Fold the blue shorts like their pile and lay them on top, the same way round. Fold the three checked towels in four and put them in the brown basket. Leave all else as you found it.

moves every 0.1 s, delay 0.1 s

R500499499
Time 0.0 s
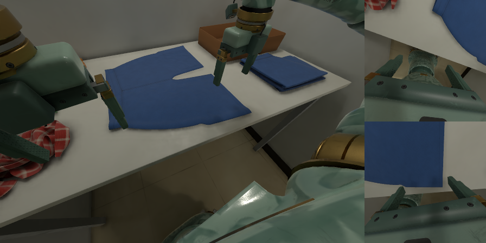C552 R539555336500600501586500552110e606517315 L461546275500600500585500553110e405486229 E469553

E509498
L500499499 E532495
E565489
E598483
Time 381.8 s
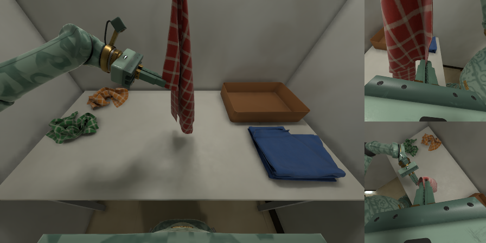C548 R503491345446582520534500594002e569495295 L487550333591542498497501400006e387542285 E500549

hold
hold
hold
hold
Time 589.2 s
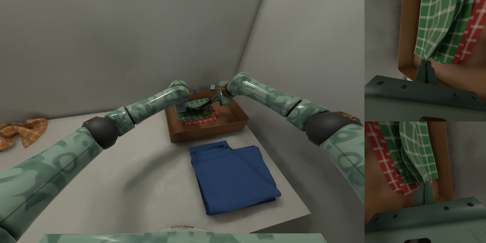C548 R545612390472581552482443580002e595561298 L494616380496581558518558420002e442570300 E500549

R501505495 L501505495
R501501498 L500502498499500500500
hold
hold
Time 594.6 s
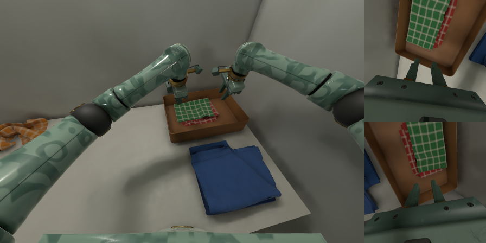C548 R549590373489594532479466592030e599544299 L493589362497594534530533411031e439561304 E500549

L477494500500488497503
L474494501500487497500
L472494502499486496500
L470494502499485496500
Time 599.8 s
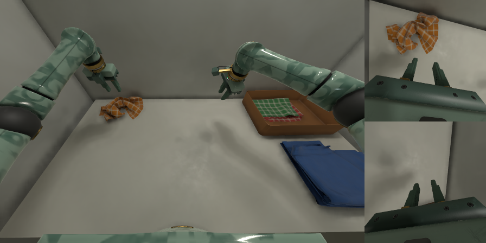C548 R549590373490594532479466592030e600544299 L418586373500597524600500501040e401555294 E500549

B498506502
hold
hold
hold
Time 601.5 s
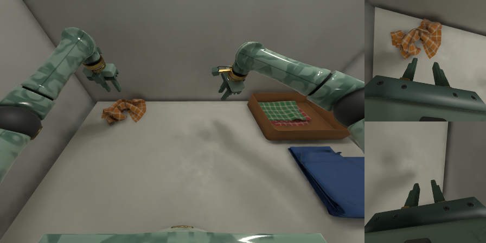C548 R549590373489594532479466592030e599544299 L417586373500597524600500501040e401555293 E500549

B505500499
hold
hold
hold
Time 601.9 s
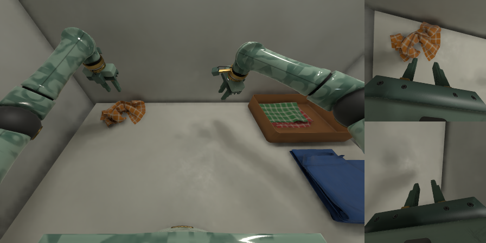C548 R549590373489594532479466592030e599544299 L417586373500597524600500501040e401555293 E500549

hold
L502507499499504501500
L504514497498508502500
L505519496497511502500
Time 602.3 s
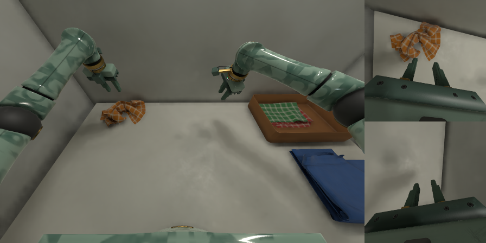C548 R549590373489594532479466592030e599544299 L418587373500597524600500499040e401556293 E500549

L505521496497512502497
L506524496497514503500
L507526496497515503500
L508529496496516503500
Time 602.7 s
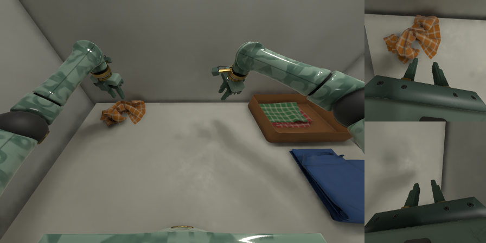C548 R549590373489594532479466592030e599544299 L420596372500598519598504481037e403560293 E500549

L509530496496516504500
L508531495496517504500
L508531495496517503500
L508531495497517503500
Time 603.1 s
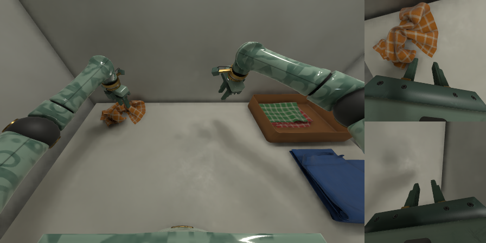C548 R549590373489594532479466592030e599544299 L424609370499599513590506458037e406565294 E500549

L508529496497516503500
L507526497497514503500
L506523498498512502500
L505522497498511502500
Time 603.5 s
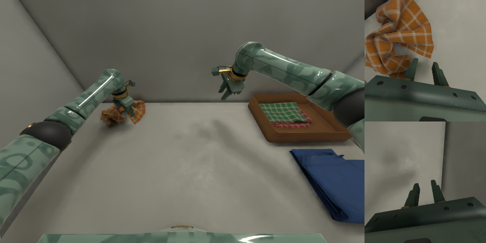C548 R549590373489594532479466592030e599544299 L427622369497600508578507437037e411569294 E500549

L505519497498510502500
L503510498
L501503500500502500500
hold
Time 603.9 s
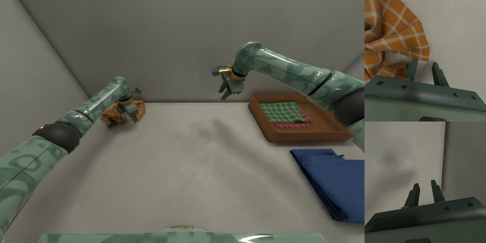C548 R549590373489594532479466592030e599544299 L429630368496600505568507427037e415571295 E500549

hold
hold
hold
L500503499500498500500
L500508500500496500500
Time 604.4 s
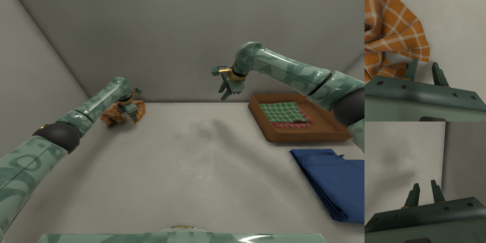C548 R549590373489594532479466592030e599544299 L428630368496600505568507427037e415571295 E500549

L500511500500495500500
L500511500500495500500
L501511500500495500500
L500510501500495500500
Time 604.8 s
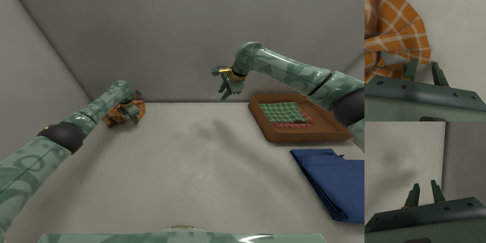C548 R549590373489594532479466592030e599544299 L428635368496600505573506432037e417572295 E500549

L500506500
hold
hold
hold
L499500500
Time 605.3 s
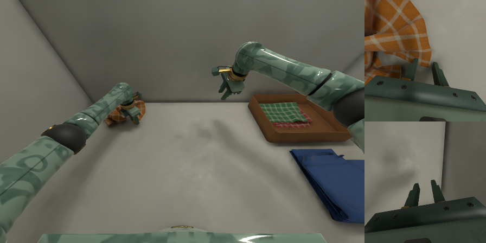C548 R549590373489594532479466592030e599544299 L429637368495600505575507435037e418573295 E500549

L499502500
L499503500
L500503500
L500503500
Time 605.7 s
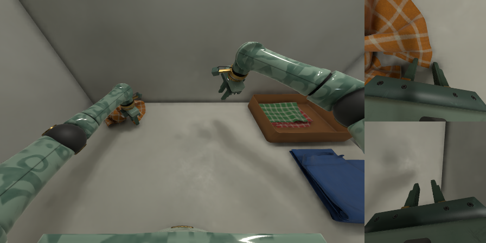C548 R549590373489594532479466592030e599544299 L428638369495600505575506435037e419573295 E500549

L500503500
hold
hold
L500503500501500501495
L499503501
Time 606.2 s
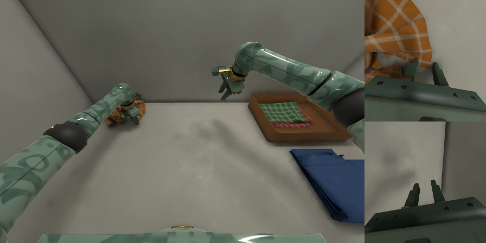C548 R549590373489594532479466592030e599544299 L428638369496600504575506435037e419573296 E500549

L498502502501500501494
L497502502
L497502503502500501496
L496502503
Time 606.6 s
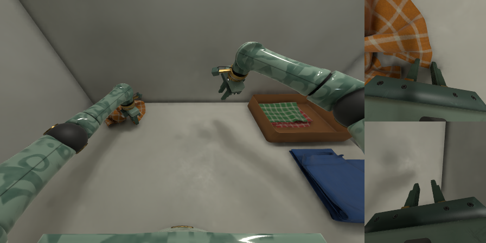C548 R548590373489594532479466592030e599544299 L428638369495600504575507434029e420572296 E500549

L497503503502499501495
L496502503502499502500
L497502503502500502495
L497502503502500502500
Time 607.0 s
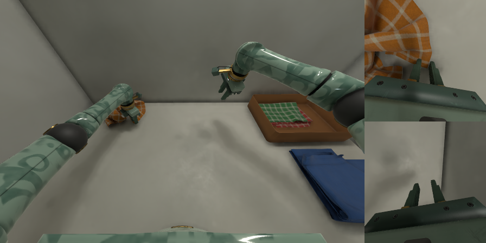C548 R548590373489594532479466592030e599544300 L427638370494600506575509435021e419572296 E500549

L497502503503500502495
L496502503503500503500
L497502502503500503497
L497503502503500503500
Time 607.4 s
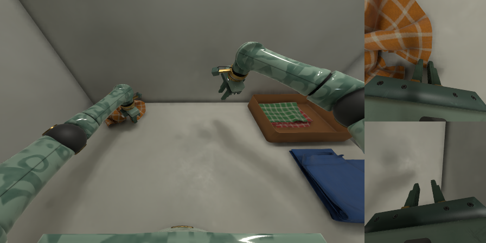C548 R548590373489594532479466592030e599544299 L426638371491599508575512435012e419573296 E500549

L497502502502500502497
L497503503
L497502503501500500495
L497502503
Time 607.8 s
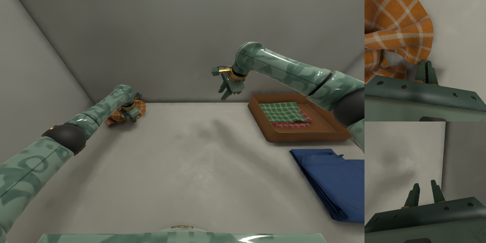C548 R548590373489594532479466592030e599544299 L425638371488599510574516435004e418573295 E500549

hold
L499502500
hold
hold
L500503499
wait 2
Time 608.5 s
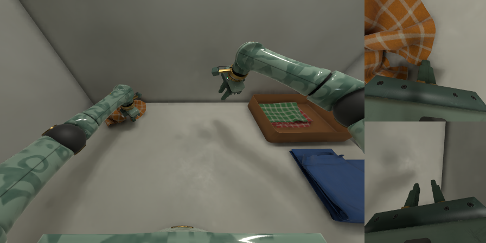C548 R548590373489594532479466592030e599544299 L425638372488599511574517435000e419573295 E500549

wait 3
L501495499499500499510
L501491498498500498513
L501487499498500497500
L501486498497500497512
